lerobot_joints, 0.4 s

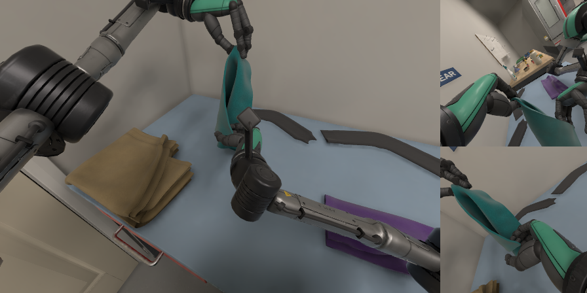R joints 61 26 -69 126 -12 -87 153, 528 51 959, 66 70 -28, 70 -71 -11, 32, tips 15 23 124, 21 70 125, 4 70 125, -13 71 121, -28 73 109. L joints 107 11 -52 29 128 -100 -70, 603 26 1124, -14 -51 -85, 22 82 -53, 0, tips 18 -39 125, 21 -52 126, 8 -49 125, -12 -47 122, -28 -49 109. Torso joints 173. Base. Head 8 30. Camera 184 13 1222, 73 12 -67, 14 -99 -3
{"right_j1.pos": 61.3, "right_j2.pos": 26.0, "right_j3.pos": -69.5, "right_j4.pos": 126.4, "right_j5.pos": -11.8, "right_j6.pos": -86.7, "right_j7.pos": 152.9, "right_grip.pos": 33, "right_thumb_x.pos": 14.7, "right_thumb_y.pos": 23.1, "right_thumb_z.pos": 123.9, "right_index_x.pos": 20.8, "right_index_y.pos": 70.0, "right_index_z.pos": 125.4, "right_middle_x.pos": 3.5, "right_middle_y.pos": 70.1, "right_middle_z.pos": 125.5, "right_ring_x.pos": -12.6, "right_ring_y.pos": 71.0, "right_ring_z.pos": 121.4, "right_little_x.pos": -27.8, "right_little_y.pos": 73.3, "right_little_z.pos": 109.1, "left_j1.pos": 107.3, "left_j2.pos": 10.9, "left_j3.pos": -52.3, "left_j4.pos": 28.9, "left_j5.pos": 128.3, "left_j6.pos": -99.7, "left_j7.pos": -69.9, "left_grip.pos": 0, "left_thumb_x.pos": 18.0, "left_thumb_y.pos": -38.5, "left_thumb_z.pos": 124.6, "left_index_x.pos": 21.3, "left_index_y.pos": -52.3, "left_index_z.pos": 126.3, "left_middle_x.pos": 8.0, "left_middle_y.pos": -49.3, "left_middle_z.pos": 125.0, "left_ring_x.pos": -12.3, "left_ring_y.pos": -46.5, "left_ring_z.pos": 121.8, "left_little_x.pos": -27.6, "left_little_y.pos": -48.9, "left_little_z.pos": 109.3, "t1.pos": 173.4, "forward.pos": 0.0, "left.pos": 0.0, "turn_left.pos": 0.0, "pan.pos": 8.0, "tilt.pos": 30.0}

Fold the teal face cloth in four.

{"right_j1.pos": 61.3, "right_j2.pos": 26.0, "right_j3.pos": -69.5, "right_j4.pos": 126.4, "right_j5.pos": -11.8, "right_j6.pos": -86.7, "right_j7.pos": 152.9, "right_grip.pos": 18, "right_thumb_x.pos": 14.8, "right_thumb_y.pos": 31.5, "right_thumb_z.pos": 124.7, "right_index_x.pos": 20.8, "right_index_y.pos": 61.6, "right_index_z.pos": 125.4, "right_middle_x.pos": 3.5, "right_middle_y.pos": 59.9, "right_middle_z.pos": 125.6, "right_ring_x.pos": -12.6, "right_ring_y.pos": 62.5, "right_ring_z.pos": 121.5, "right_little_x.pos": -27.9, "right_little_y.pos": 64.8, "right_little_z.pos": 109.1, "left_j1.pos": 107.3, "left_j2.pos": 10.9, "left_j3.pos": -52.3, "left_j4.pos": 28.9, "left_j5.pos": 128.3, "left_j6.pos": -99.8, "left_j7.pos": -69.9, "left_grip.pos": 0, "left_thumb_x.pos": 21.2, "left_thumb_y.pos": -82.6, "left_thumb_z.pos": 97.6, "left_index_x.pos": 18.1, "left_index_y.pos": -23.6, "left_index_z.pos": 111.3, "left_middle_x.pos": 4.8, "left_middle_y.pos": -38.5, "left_middle_z.pos": 118.8, "left_ring_x.pos": -12.3, "left_ring_y.pos": -46.5, "left_ring_z.pos": 121.8, "left_little_x.pos": -27.7, "left_little_y.pos": -49.2, "left_little_z.pos": 109.2, "t1.pos": 173.5, "forward.pos": 0.0, "left.pos": 0.0, "turn_left.pos": 0.0, "pan.pos": 8.0, "tilt.pos": 30.0}
